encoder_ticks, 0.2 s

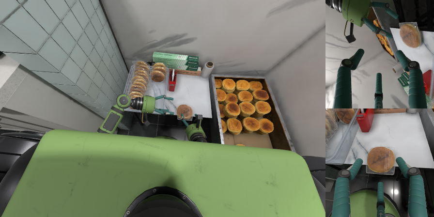R joints -33 31 -36 126 -44 -42 -145, 324 -127 77, 82 15 -56, 39 -85 35, 80. L joints -7 18 -16 113 81 -68 20, 342 -14 171, 8 -95 -31, -3 31 -95, 77. Torso joints 550. Camera 108 5 695, 40 4 -92, 9 -100 0
1676,2399,1642,3482,1547,1574,396,80,1967,2257,1862,3337,2973,1272,2271,77,550

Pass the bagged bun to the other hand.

1659,2366,1646,3410,1437,1620,435,80,1970,2257,1859,3338,2970,1271,2275,77,550
